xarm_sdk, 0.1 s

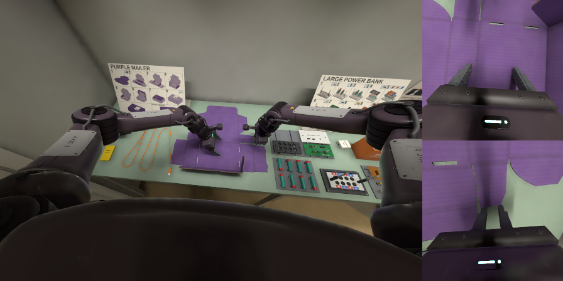R 567 -204 20, 24 0 -97, 97 4 24, 24. L 502 0 18, 1 -53 -85, -100 -1 0, 89. Base. Head 6 58. Camera 122 5 697, 52 5 -85, 10 -100 0
right.set_servo_cartesian([567.4, -204.2, 20.5, 166.0, 0.7, 92.3])
right.set_gripper_position(187)
left.set_servo_cartesian([502.3, 0.4, 18.0, -179.9, -32.3, -89.6])
left.set_gripper_position(691)
base.move(0.0, 0.0, 0.0)
head.move(5.7, 58.5)

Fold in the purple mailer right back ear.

right.set_servo_cartesian([566.1, -200.7, 26.5, 166.1, 0.1, 85.3])
right.set_gripper_position(185)
left.set_servo_cartesian([497.3, 1.1, 4.5, -180.1, -31.5, -89.7])
left.set_gripper_position(695)
head.move(5.6, 58.5)
